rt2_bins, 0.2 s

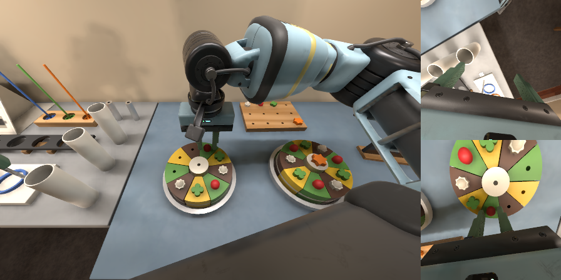R 442 -78 81, 0 1 -100, 25 97 1, 28. L 380 308 194, -1 0 -100, -58 81 0, 110. Base. Head -16 50. Camera 215 -21 378, 62 -18 -77, -28 -96 0

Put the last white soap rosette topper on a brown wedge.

0 129 126 138 128 128 128 191 128 128 128 128 128 128 0 128 128 128 128 128
